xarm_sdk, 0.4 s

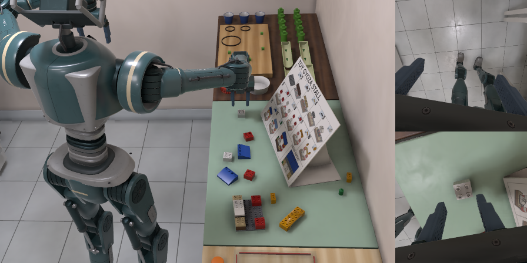R 551 -342 70, -1 0 -100, 31 -95 0, 47. L 429 213 353, 0 0 -100, 0 -100 0, 110. Base. Camera -917 -827 1257, 69 32 -65, 38 -92 -6
right.set_servo_cartesian([550.7, -342.1, 70.2, -180.0, 0.5, 18.3])
right.set_gripper_position(367)
left.set_servo_cartesian([428.5, 213.2, 353.3, 179.9, 0.0, 0.0])
left.set_gripper_position(850)
base.move(0.0, 0.0, 0.0)

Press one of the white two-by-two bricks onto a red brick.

right.set_servo_cartesian([555.3, -342.4, 68.5, -180.1, 0.4, 18.3])
left.set_servo_cartesian([428.6, 213.3, 353.2, 179.9, 0.0, 0.0])
